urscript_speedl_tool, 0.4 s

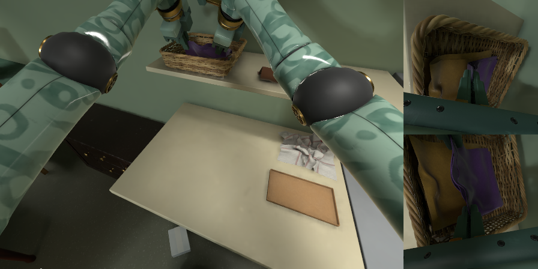R 58 181 573, -11 78 62, 31 -56 77, 3. L -54 179 616, 23 82 52, 32 -57 76, 3. Base. Head 6 46. Camera 1406, 0 72 70, 100 0 0

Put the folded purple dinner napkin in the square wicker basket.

speedl(in_tool([0.003, -0.014, -0.001, 0.13, 0.00, 0.05]), a=5) # right
rq_move(253) # right
speedl(in_tool([0.003, -0.018, -0.005, 0.14, 0.00, 0.00]), a=5) # left
rq_move(255) # left
set_base([0.000, 0.000, 0.000])
set_head([0.00, 0.00])
